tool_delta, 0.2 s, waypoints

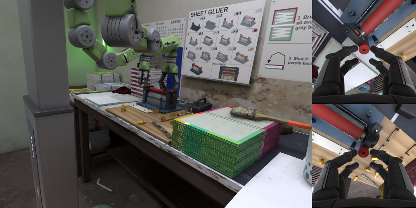R 81 185 1078, -1 100 -5, 95 0 -30, 29, tips 19 -23 146, 18 23 147, -18 22 147, -18 -22 147. L -77 185 1267, -5 100 1, -8 0 -100, 29, tips 18 22 147, 18 -22 147, -18 -22 146, -18 22 146. Base. Camera 1185, 1 25 97, 100 -5 0

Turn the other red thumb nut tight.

R501500500500500500499t500501500i500498500m500499500r500501500 L500500500500500500499t500499500i500501500m500501500r500499500 B500500500
